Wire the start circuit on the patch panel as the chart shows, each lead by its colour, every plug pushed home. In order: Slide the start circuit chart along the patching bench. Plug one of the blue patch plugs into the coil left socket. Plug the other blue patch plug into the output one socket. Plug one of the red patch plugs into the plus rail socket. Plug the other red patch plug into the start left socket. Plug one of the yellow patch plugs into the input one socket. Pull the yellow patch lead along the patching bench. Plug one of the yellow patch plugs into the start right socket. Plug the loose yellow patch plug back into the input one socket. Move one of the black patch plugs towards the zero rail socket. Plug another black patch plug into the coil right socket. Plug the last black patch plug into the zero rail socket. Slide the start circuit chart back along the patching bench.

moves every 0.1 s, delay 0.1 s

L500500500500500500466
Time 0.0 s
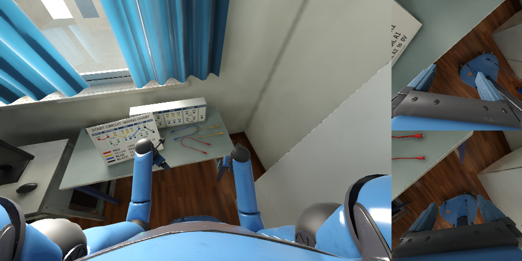C552 R547686327497599514598506481094e555654244 L451686335511599511579498439094e446653252

L499495502502499499500
L498488506506498497500
L496481510510496495500
L494475512512495493500
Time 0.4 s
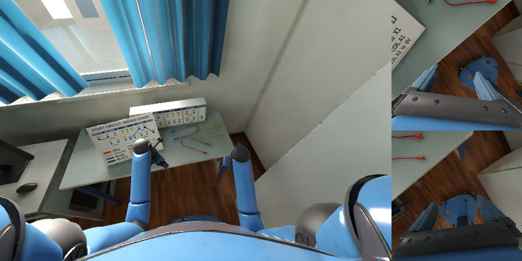C552 R547687327497599514598506481094e555654244 L450683337514597518580500440078e446653252

L494471514513495492500
L494470515513495492500
L493468516514495493500
L493467516514495493500
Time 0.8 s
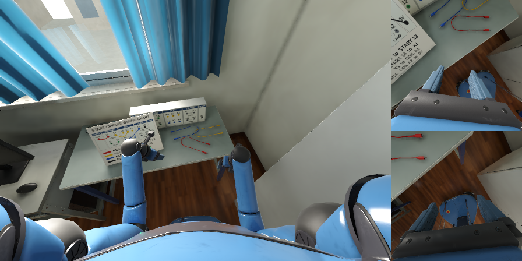C552 R547686328497599514598506481094e555654244 L447670343522590538585501447060e446653251

L493466516514495492500
L492464516515496492500
L491463516515496492500
L491463517514496492500
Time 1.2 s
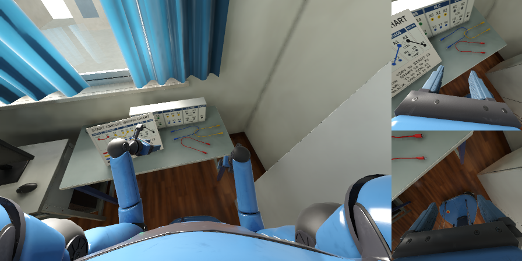C552 R547687328497599514598506481094e555654244 L443653351529574560589502454060e444653252

L492465516513497492500
L493469513511498493500
L495476509508498495500
L496484506506499497500
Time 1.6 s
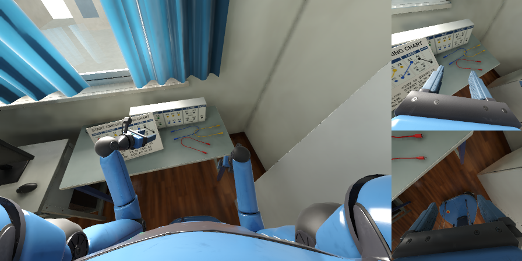C552 R547687327497599514598506481094e555654244 L440639357534560572591500458060e442653255

L498491503504500498500
L499496501
hold
hold
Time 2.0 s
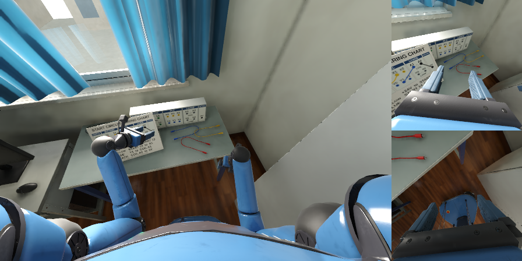C552 R547686328497599514598506481094e555654244 L439637358535557574591500458060e442653255

hold
B501500501
B505500503
B510500507
L500501502 B515500511
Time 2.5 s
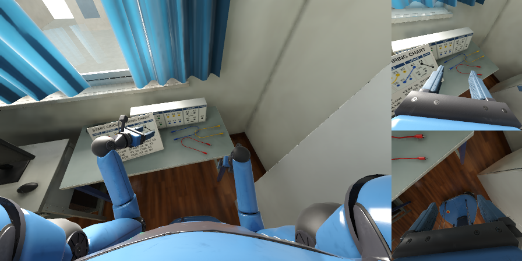C551 R547686328497599514598506481094e555654244 L439637358535557575591500458060e442653256

B519499514
B524499516
B528500519
B531500522
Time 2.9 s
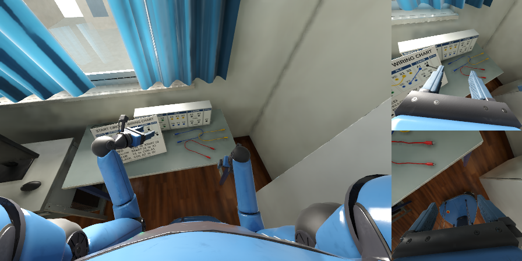C552 R547686328497599514598506481094e555654242 L440637358535557574591500458060e442653254

B533500524
B535500525
B537500526
B538500527
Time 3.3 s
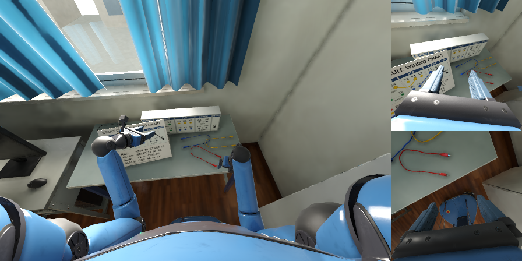C552 R547686328497599514598506481094e555654241 L440637358535557574591500458060e442653254

B539500527
B539500527
B538499527
B536499526
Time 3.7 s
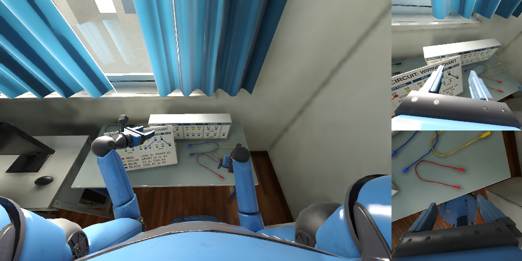C552 R547687327497599514598506481094e555654241 L440637357535557574591500458060e442653253

B534500524
B532500522
B528500520
B524500518
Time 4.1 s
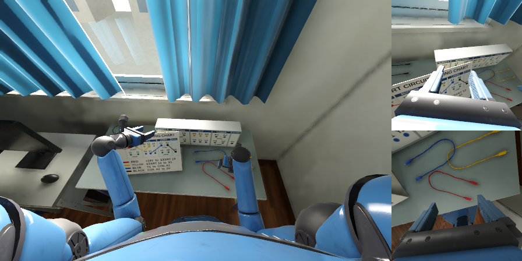C552 R547687327497599514598506481094e555653241 L440637357535557574591500458060e442653254

B520500515
B516499511
B512499508
B507500505
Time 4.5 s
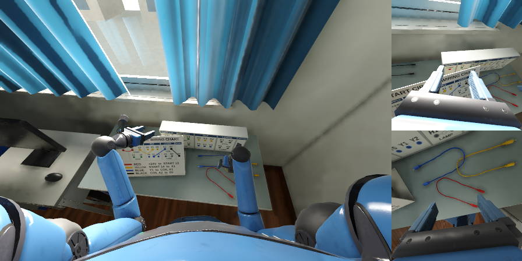C552 R547687327497599514598506481094e555653242 L440637357535557574591500458060e442653254

hold
hold
hold
hold
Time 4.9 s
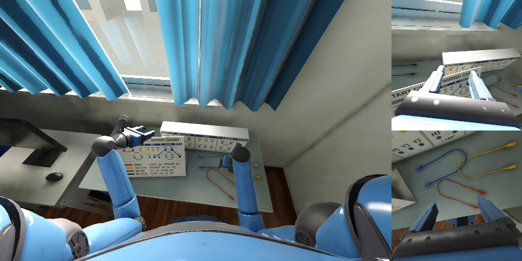C552 R547686328497599514598506481094e555654244 L440637358535557574591500458060e442653255

hold
hold
R496506500505499499466
R491512500510499499500
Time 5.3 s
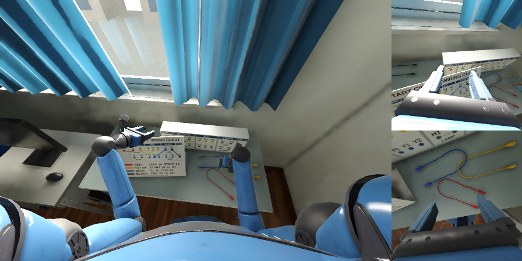C552 R546688327497599517598506482094e555653241 L440637357535557574591500458060e442653255

R487516499514498498500
R485517499516497498500
R484519499517495498500
R483521499518494498500
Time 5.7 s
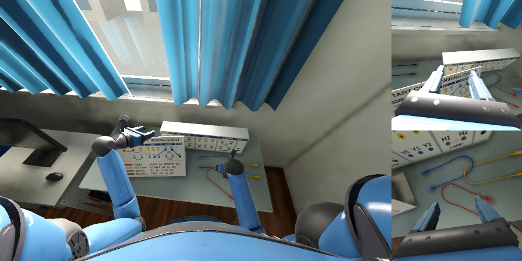C552 R541694328499594535599506486075e558652232 L440637358535557574591500458060e442653255

R483521500518494499500
R483519500518494499500
R483518500518493499500
R483517500518492500500
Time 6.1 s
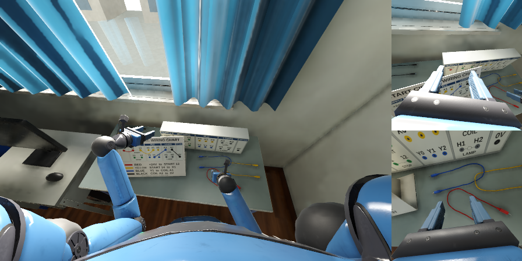C552 R533704328497579561600505499060e568648220 L440637358535557574591500458060e442653255

R483515501517492501500
R482514502517491501500
R482513504517490502500
R482511504516489502500
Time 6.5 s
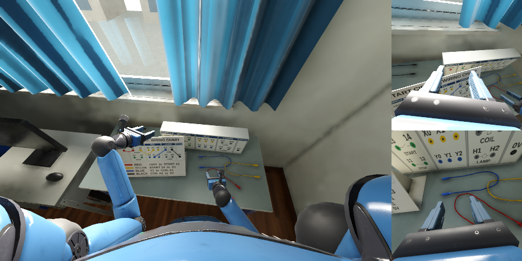C552 R526710328488563576599505511060e572647219 L440637358535557574591500458060e442653255

R481509505514487503500
R480507505512486503500
R480506504510485503500
R481504505508484502500
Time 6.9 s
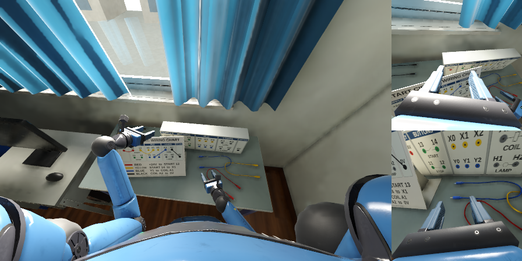C552 R518713331470546583595505531060e571648221 L440637358535557574591500458060e442653255

R486500505506487502500
R490500503502490501500
R492501502500491500500
R493501502499492500500
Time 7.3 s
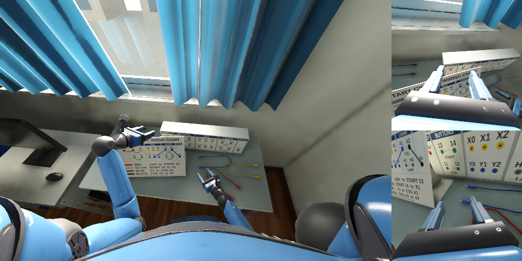C552 R511714332453540579587504550060e565649223 L440637358535557574591500458060e442653255

R492500503500491501500
R488498506499487501500
R487497509497483500500
R488497509494482499500
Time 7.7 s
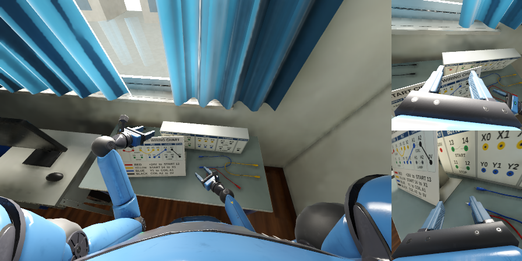C552 R507714334441540570578506563060e561650226 L440637358535557574591500458060e442653255

R489495510493483499500
R490493510492484498500
R492493509491484497500
R493492510491484496500
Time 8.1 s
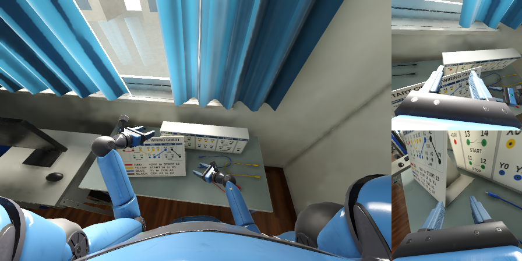C552 R503712339427548548560512579060e556653236 L440637358535557574591500458060e442653255

R493491511491484495500
R493489511491484495500
R493488511491484495500
R493488511492484495500
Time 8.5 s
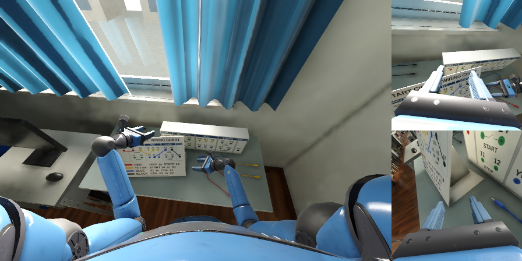C552 R500707343422558522540520589060e554654251 L440637358535557574591500458060e442653255

R493489511492484496500
R493489510492484496500
R494489510492484497500
R495491510490485498500
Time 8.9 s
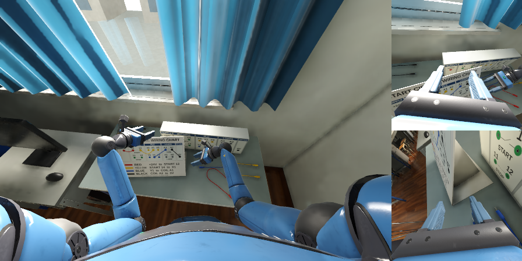C552 R497703348424564496519529594060e552651270 L440637358535557574591500458060e442653255

R496492510489486498500
R496493507489488498500
R495496504490490499500
R493499501492493499500
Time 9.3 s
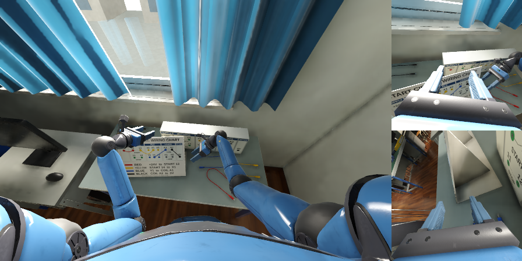C552 R495700351428563470502544590060e548643290 L440637357535557574591500458060e442653255

R492500498495496499500
R494502496
R496503497
hold
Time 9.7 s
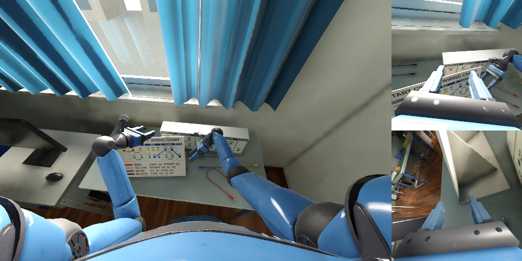C552 R492700351431562463498550587060e546638298 L440637358535557574591500458060e442653255

hold
hold
hold
hold
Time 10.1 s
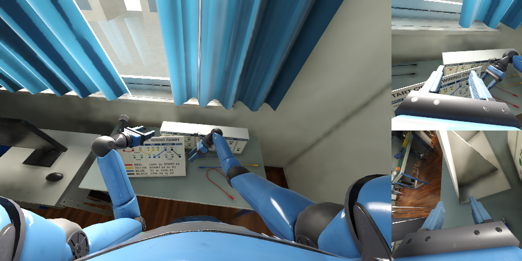C552 R492701351431562463498550587060e545638298 L440637358535557574591500458060e442653255

R495503497500500500480
R490508495
R486511493500500501500
R485512492
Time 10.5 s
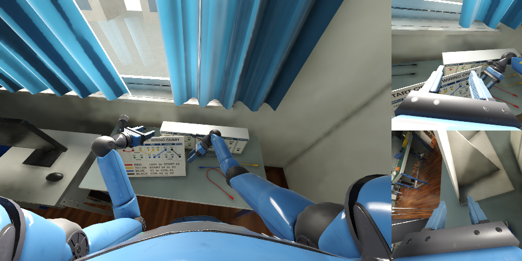C552 R488704349430561463497550587040e544638298 L440637358535557574591500458060e442653255

R485512491
R488510493
R492507495
R495504497
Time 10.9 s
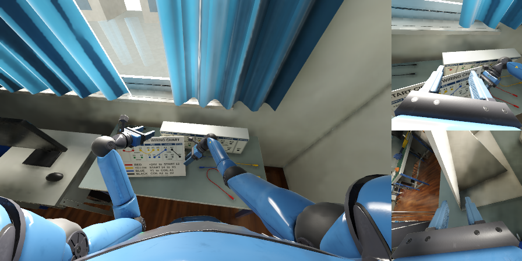C552 R483708346430561463497550587040e542638298 L440637358535557574591500458060e442653255

R497502498
hold
hold
R501500500499500500460
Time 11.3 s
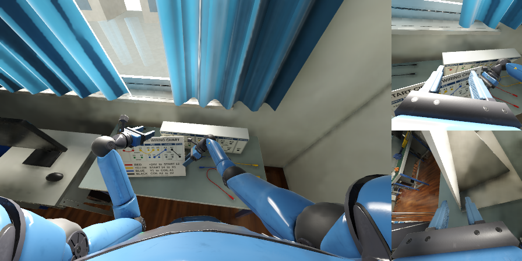C552 R482709345430561463497550587040e541638298 L440637358535557574591500458060e442653255

hold
hold
hold
hold
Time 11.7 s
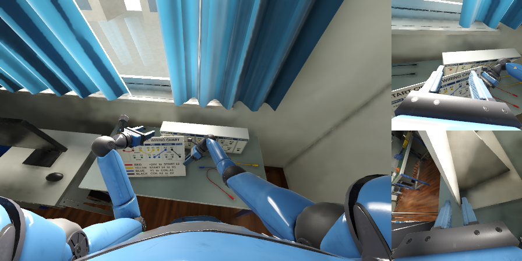C552 R482709345430561462497551586018e541637298 L440637358535557574591500458060e442653255

hold
hold
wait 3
R499499499
hold
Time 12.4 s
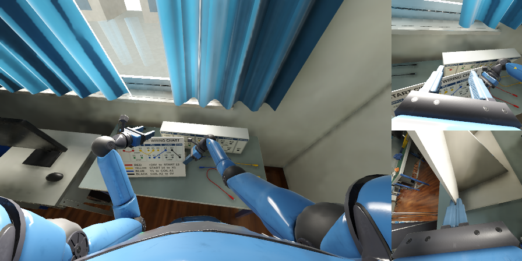C552 R482709345430561463498550586002e541638298 L440637358535557574591500458060e442653255

hold
hold
R492499496
R484499492
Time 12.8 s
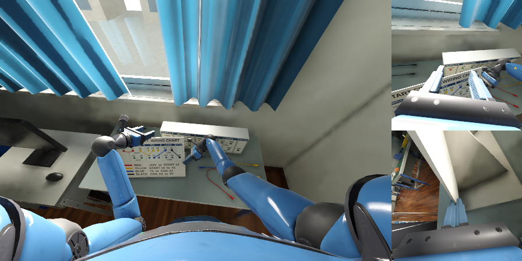C552 R481709345430561463498550586002e541638298 L440637358535557574591500458060e442653255

R479499488500500500500
R477499487
R474499486500500501500
R472499485500500501500
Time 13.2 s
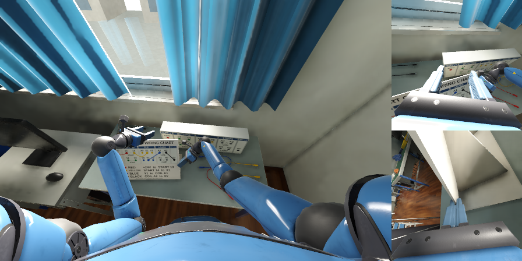C552 R472709340430561463498550586002e538640294 L440637358535557574591500458060e442653255

R471499485500501501500
R471499484
R471499484
R471499484
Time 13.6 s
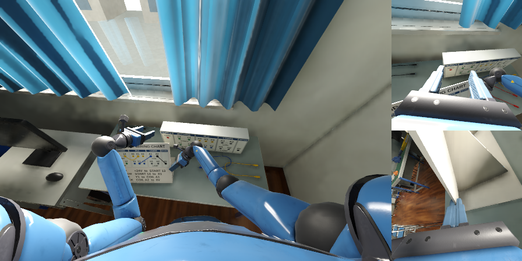C552 R459709333430561464499550587002e534641289 L440637358535557574591500458060e442653255

R471499485
R471499485500501501500
R470499485
R471499484
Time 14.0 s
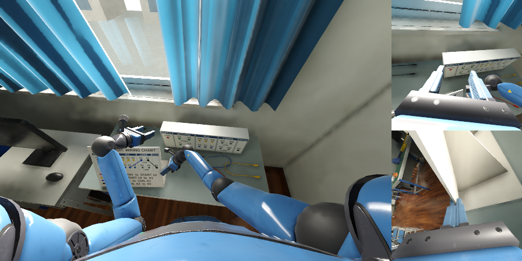C552 R444709326429561465500550587002e528641286 L440637358535557574591500458060e442653255

R471499484500500500500
R472499484
R473499485500500501500
R476499487500500501500
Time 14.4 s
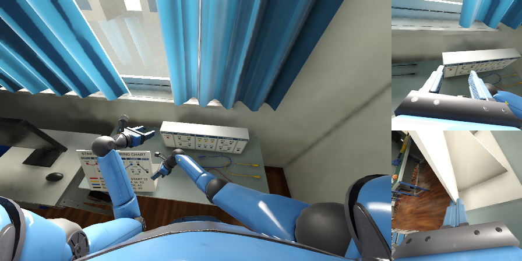C552 R433709320429561465501550587002e523640285 L440637358535557574591500458060e442653255

R480499489
R485499491
R490499494
R494499496
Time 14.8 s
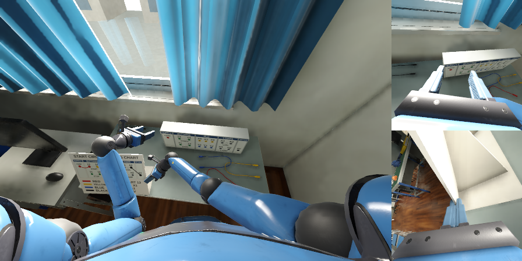C552 R425709315429561465501550587002e518637285 L440637358535557574591500458060e442653255

R497499498
hold
hold
R500499500500500500528
hold
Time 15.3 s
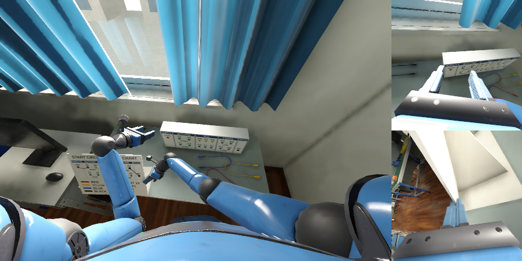C552 R424709315429561465501550587002e517637285 L440637358535557574591500458060e442653255

hold
hold
hold
hold
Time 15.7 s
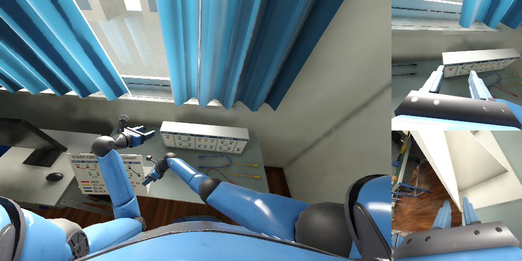C552 R424709315429561465501550587030e517637285 L440637358535557574591500458060e442653255

R502498500
R507494503
R513489507500500501530
R519485509
R523484511501501501500
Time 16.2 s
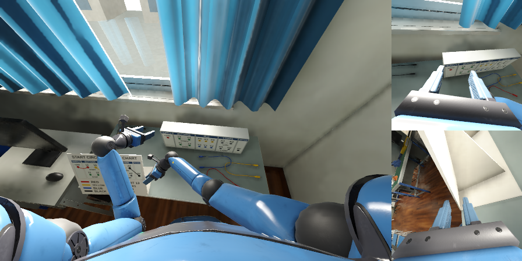C552 R427706316429561465501550587030e520639284 L440637358535557574591500458060e442653255

R529487514503501501500
R534491516505501502500
R538496518507502503500
R542500519508503503500
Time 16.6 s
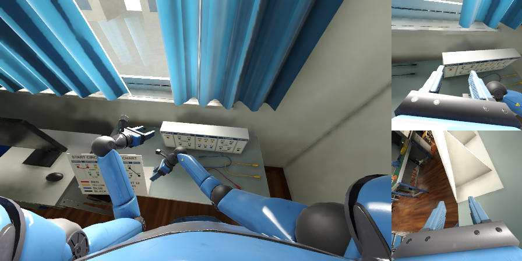C552 R439701322427561469501546589060e530645280 L440637358535557574591500458060e442653255

R544503520509504502500
R545504521509505502500
R545504521508505501500
R546504521508505501500
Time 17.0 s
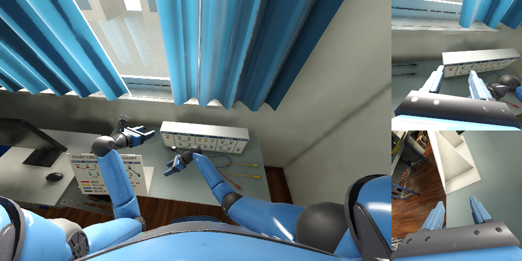C552 R461701333423561484506533594060e543650272 L440637358535557574591500458060e442653255

R546504522508505500500
R546505522508505499500
R546505521508505499500
R546504521507505499500
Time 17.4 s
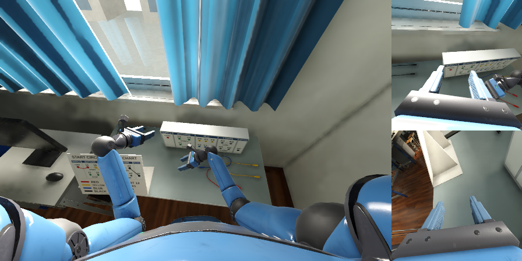C552 R479703341422562495512523597060e548651269 L440637358535557574591500458060e442653255

R546505521507505498500
R546505522506505497500
R546505522506505497500
R546504521506505498500
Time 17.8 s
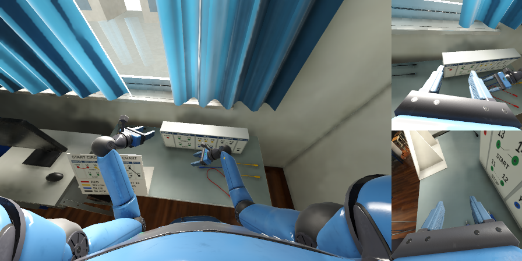C552 R499705350424564508520512597060e552652268 L440637358535557574591500458060e442653255

R546505521505505497500
R544505520504505497500
R536508517503503498500
R525510515503502498500
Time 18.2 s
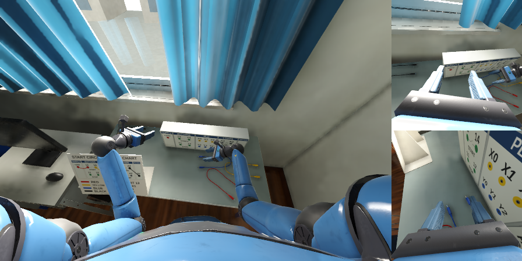C552 R519707359427565518528504596060e556651271 L440637358535557574591500458060e442653255

R512512511502502498500
R503512507
R497509503
R496505502
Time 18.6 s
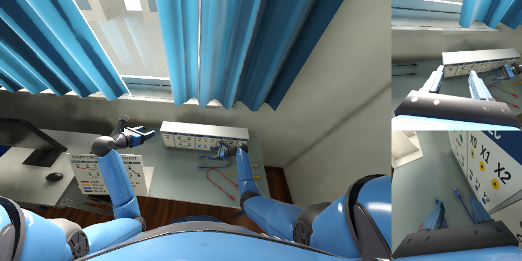C552 R526712364428566522530501595060e558649276 L440637358535557574591500458060e442653255

R498503500
hold
hold
hold
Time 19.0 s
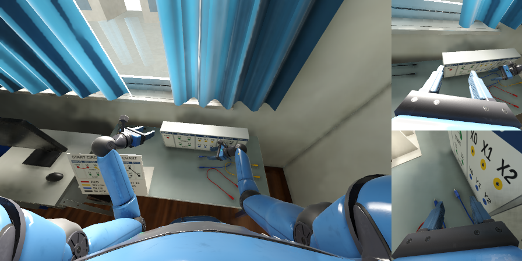C552 R525714365429566522530500595060e558649277 L440637358535557574591500458060e442653255

hold
R494505502500500500474
R487511504
R483515505
R482517506501499499500
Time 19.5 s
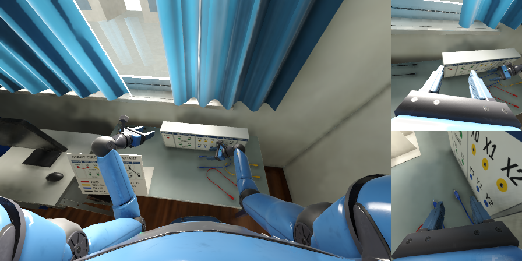C552 R522716366429566522530501595060e557648279 L440637358535557574591500458060e442653255

R481518507
R481518507
R483517505
R487515504
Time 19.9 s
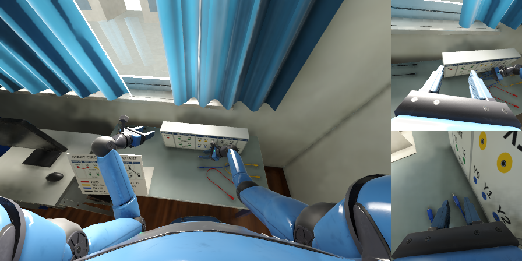C552 R514724368429567522529500596034e555645286 L440637358535557574591500458060e442653255

R491512503
R495510501
R497507500
R499503500
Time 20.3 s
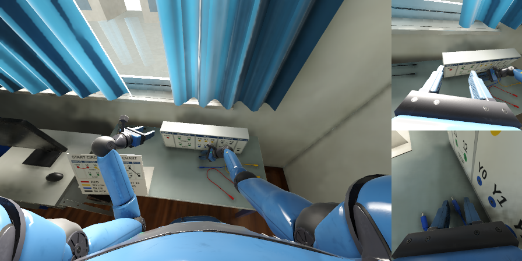C552 R510730370429567522529500596034e553641294 L440637358535557574591500458060e442653255

R500501500
hold
R500500500
R500500500500500500466
